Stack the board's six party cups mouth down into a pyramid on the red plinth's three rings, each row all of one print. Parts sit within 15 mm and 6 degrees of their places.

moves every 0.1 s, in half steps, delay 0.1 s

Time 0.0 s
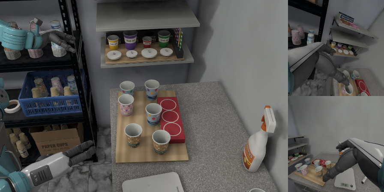C542 R456644348516555582594466505096t515488623i521606624m504606625e427681258 L433637469585551514525486404096t515512623i521394624m504394625e341621478

hold
L500498500
R500502500 L500496500
Re493498497 L498490500e495488497
Re487496494 L498484500e493480497
Re485496495 L498480500e495474497
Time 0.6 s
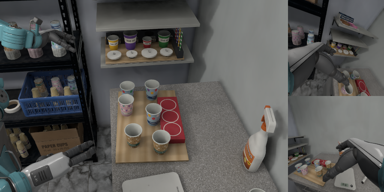C542 R456644348516555582594466505096t515488623i521606624m504606625e426681257 L433635469585551514525486404096t515512623i521394624m504394625e340619477

R500502500e482496493 L500478500e495470497
Re480494493 L500474500e495466495
R502502500e478492492 L500470498e495462495
Re474490491 L498466498e495458495
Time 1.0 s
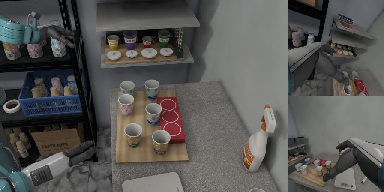C542 R456644348516555582594466505096t515488623i521606624m504606625e423680256 L432631469585551514525486404096t515512623i521394624m504394625e339614476

R500502500e472488491 L500462500e493456495
Re472488491 L500460500e495454495
Re472488491 L500458500e495452495
Re470484491 L500456500e495450495
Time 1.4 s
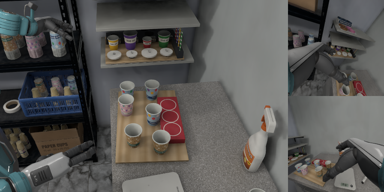C542 R456645348516555582594466505096t515488623i521606624m504606625e417677254 L432623469585551514525486404096t515512623i521394624m504394625e338605475

Re468484492 L500456500e495450495
Re468482492 L500456500e495450495
Re470482493 L500454500e495450493
Re470480493 L502454500e495452493
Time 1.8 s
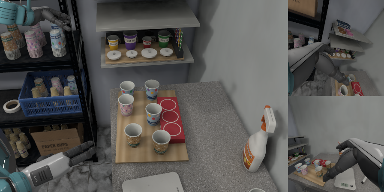C542 R456645348516555582594466505096t515488623i521606624m504606625e409673252 L432612469585551514525486404096t515512623i521394624m504394625e337591474

Re473480495 L502456500e497452494
Re473480495 L500458500e497452494
Re473480495 L500460500e495454497
R500500500e473478497 L500462500e497454496
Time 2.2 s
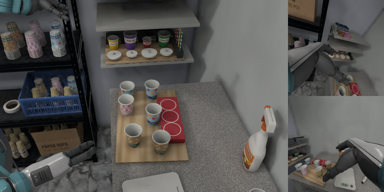C542 R456645348516555582594466505096t515488623i521606624m504606625e405670251 L432604469585551514525486404096t515512623i521394624m504394625e336584473

Re473478497 L502464500e498454498
Re473476497 L502468502e498454498
R500500500e477478498 L500472502e498460498
Re484482499 L500476500e498468498
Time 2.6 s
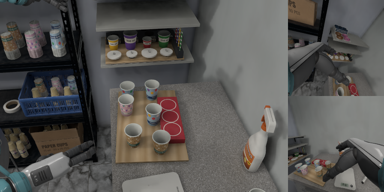C542 R456645348516555582594466505096t515488623i521606624m504606625e399665250 L433596469585551514525486404096t515512623i521394624m504394625e336574472

Re488488500 L500480500e500476498
R500498500 L502482500e500482498
L500486500e500486498
R500498500 L500492500e497490496
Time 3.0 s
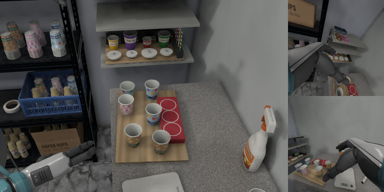C542 R456645348516555582594466505096t515488623i521606624m504606625e396662250 L433592469585551514525486404096t515512623i521394624m504394625e336568472

hold
hold
hold
L500500500498500500500
L504506497493502497500
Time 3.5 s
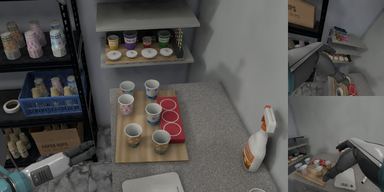C542 R456644348516555582594466505096t515488623i521606624m504606625e395662250 L433591469585551514525486404096t515512623i521394624m504394625e335567471

L509516494485504495500
L514528489472504493500e501514516
L519536484459504489500e502518520
L522542478448506485500e501524526
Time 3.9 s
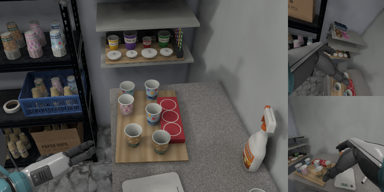C542 R456644348516555582594466505096t515488623i521606624m504606625e395662250 L435594468587550507522474406096t515512623i521394624m504394625e336569473

L525548471438506485500e502534534
L527550460428504483500e505542540
L530548452416500483500e508550543
L528544442401498484500e510556545
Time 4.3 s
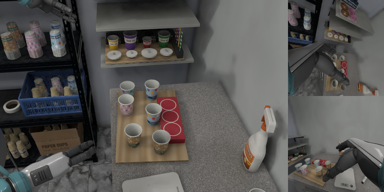C542 R456644348516555582594466505096t515488623i521606624m504606625e395662250 L440603461592537485514434426096t515512623i521394624m504394625e337576480

L527534436392496485500e511564547
L526522432382494489500e515572546
L526510432371490495500e518578543
L525498438362488501500e522586541
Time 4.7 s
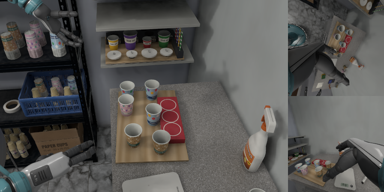C542 R456644348516555582594466505096t515488623i521606624m504606625e395661250 L446610447595507470506400494096t515512623i521394624m504394625e339588489

L525484447355486508500e525594538
L523476461348488516500e530602531
L526474477344490523500e533606524
L531474494340490527500
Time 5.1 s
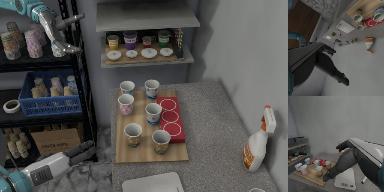C542 R456644348516555582594466505096t515488623i521606624m504606625e395662250 L452606436598487486505447584096t515512623i521394624m504394625e344607497

L534484510341492533500
L537500526342496537500e542608498
L543518533342498539500e545606490
L545540534347498540500e543602482
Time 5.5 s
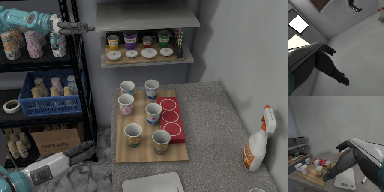C542 R456644348516555582594466505096t515488623i521606624m504606625e395662250 L460604439600508499495568573096t515512623i521394624m504394625e354634498

L542562531353496541500e544596474
L541584523359494542500e543590468
L536600510368492543500e544584461
L528610495376490543500e541576458
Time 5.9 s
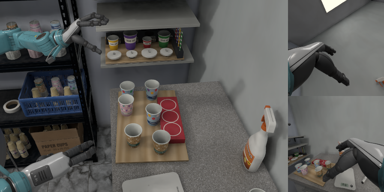C542 R456644348516555582594466505096t515488623i521606624m504606625e395661250 L469620444594529480467591476096t515512623i521394624m504394625e364653492

L520624486400484545500e537570457
L509638484434478549500e529562456
L496644480459478552500e520556456
L485636474471480550500e516550456
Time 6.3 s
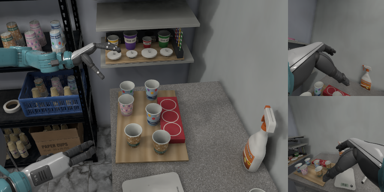C542 R456644348516555582594466505096t515488623i521606624m504606625e395662250 L472643442587539469452548427096t515512623i521394624m504394625e369664485

L476622470478484547500e515544459
L470606467484488544500e512538463
L468590467487490539500e510530468
L470572469490492532500
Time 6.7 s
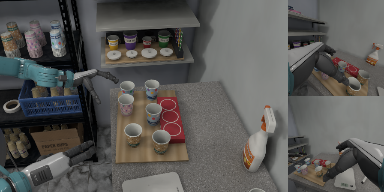C542 R456644348516555582594466505096t515488623i521606624m504606625e395662250 L466673434571563470451514414096t515512623i521394624m504394625e372675475

L473554474493494526500
L478540480496496521500
L485526486498498513500
L495512493499500506500
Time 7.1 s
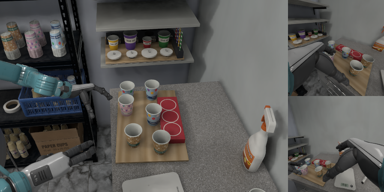C542 R456644348516555582594466505096t515488623i521606624m504606625e395662250 L461684429561573469453502412096t515512623i521394624m504394625e373678471

hold
hold
hold
hold
R498500502503500504500
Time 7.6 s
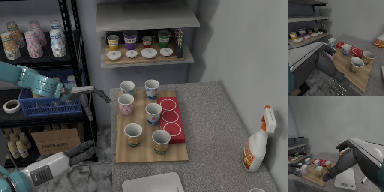C542 R456644348516555582594466505096t515488623i521606624m504606625e395662250 L460685429559574469453500412096t515512623i521394624m504394625e373679470

R493498507510498508500
R490496510517496515500e498500498
R486496515522496522500e498498498
R483494517528494529500e498500500
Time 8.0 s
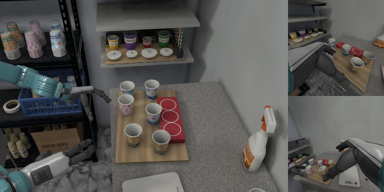C542 R454644350510549587596473504096t515488623i521606624m504606625e395662250 L460685429559574469453500412096t515512623i521394624m504394625e373679470

R479490520535494536500e498504500
R477486520541492543500e498506500
R475484521546492551500e496506501
R477478518549492558500e496506501
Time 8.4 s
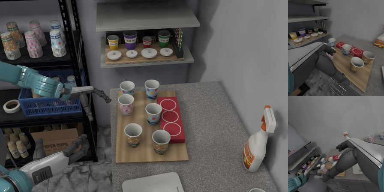C542 R448640355493520598600505506096t515488623i521606624m504606625e395663250 L460685429559574469453500412096t515512623i521394624m504394625e373679470

R477476517553490568500e496506503
R480472514558490575500e496506503
R486470511562490582500e494506501
R491470504563488588500e494508503
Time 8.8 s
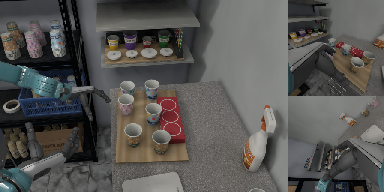C542 R444633358487479597587545521096t515488623i521606624m504606625e394664251 L460685429559574469453500412096t515512623i521394624m504394625e373679470

R498470498564486596500e494508503
R507472495565486602500e494508503
R514478489567484608500e494508503
R522486486567482612500e492510503
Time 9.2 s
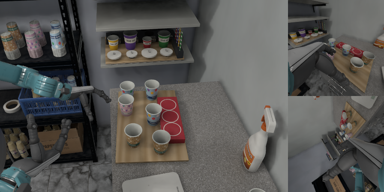C542 R445625356511435575538573557096t515488623i521606624m504606625e393666251 L460685429559574469453500412096t515512623i521394624m504394625e373678470

R527494483568480616500e492510503
R531502482571478619500
R533514482573478621500
R536522483573476623500
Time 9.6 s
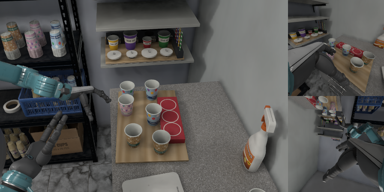C542 R455625351568440542468528591096t515488623i521606624m504606625e391668252 L460685429559574469453500412096t515512623i521394624m504394625e373678470

R534530486573476621500
R532536486575476620500
R528542487577476618500e491512504
R526546489578478616500e491512504
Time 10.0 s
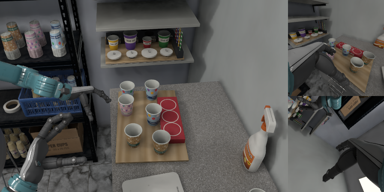C542 R462633348592487537461454580096t515488623i521606624m504606625e390669252 L460685429559574469453500412096t515512623i521394624m504394625e373678470

R523550492577482612500e492510503
R519552492577486608500e492508503
R515552493576488604500e492508503
R513552496575492598500e492508503
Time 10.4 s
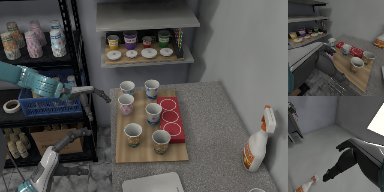C542 R466646347576533555515408536096t515488623i521606624m504606625e388672253 L460685429559574469453500412096t515512623i521394624m504394625e373679470

R511552496572496593500e492508503
R509552494567500589500e492506503
R505552495562502584500e492506501
R503550495557504577500e494506501
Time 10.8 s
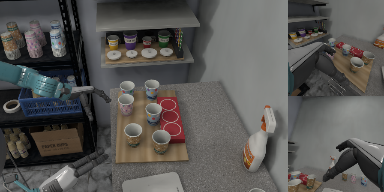C542 R467658347544541580578438489096t515488623i521606624m504606625e386673254 L460685429559574469453500412096t515512623i521394624m504394625e373678470

R503548495551508570500e494506501
R501544496546510563500e496504501
R499540496541510556500e496504501
R497538496535508548500e496504501
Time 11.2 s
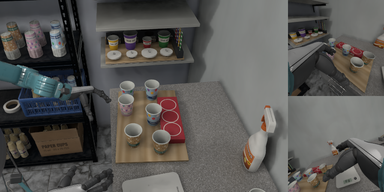C542 R467667346533530589594482471096t515488623i521606624m504606625e385674254 L460685429559574469453500412096t515512623i521394624m504394625e373678470

R497532496530508541500e496504501
R497526496523508534500e496502501
R498520498517506525500e498500500
R498514498511504518500
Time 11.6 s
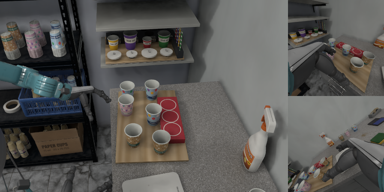C542 R466673345531521593592516465096t515488623i521606624m504606625e384675255 L460685429559574469453500412096t515512623i521394624m504394625e373679470

R498508498506504511500
R500502500
R500500502500500500500
R500500500
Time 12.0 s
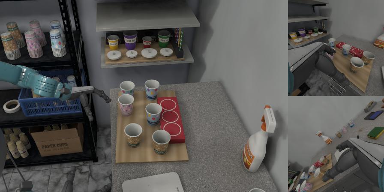C542 R466674345532519593590524464096t515488623i521606624m504606625e384676255 L460685429559574469453500412096t515512623i521394624m504394625e373678470

hold
B501500501
B507504506
B517511516
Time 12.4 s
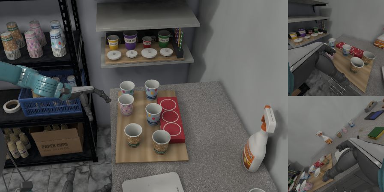C542 R466674346531519593590524465096t515488623i521606624m504606625e384675255 L460685429559574469453500412096t515512623i521394624m504394625e373678470

B529518527
L505504507 B539525536
B546530542
B549532545
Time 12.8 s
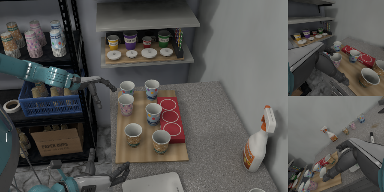C542 R480674367523519595593524473096t515488623i521606624m504606625e403675266 L466685449562574474462500408096t515512623i521394624m504394625e376678480

B549532546
B546530544
B540526538
B532520529
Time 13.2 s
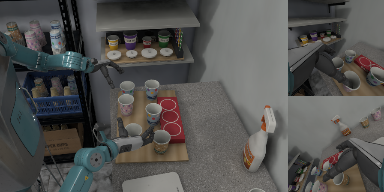C542 R500674405508520598596524487096t515488623i521606624m504606625e442675297 L474685485565574484476500403096t515512623i521394624m504394625e379678504

B521512519
B508505508
R497498494
hold
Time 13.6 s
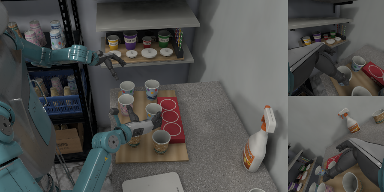C542 R503674414505519598597524491096t515488623i521606624m504606625e449675304 L475685493566574486479500402096t515512623i521394624m504394625e380678509

hold
hold
hold
hold
